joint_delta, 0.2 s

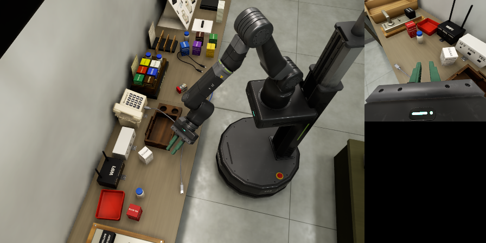R joints -18 42 92 115 18 51, 609 270 117, 65 50 -58, 62 -78 2, 19. Torso joints 464. Base. Camera 627 832 1253, -6 -52 -85, -99 11 0

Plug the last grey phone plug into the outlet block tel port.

R480508474369542578500 B500500500
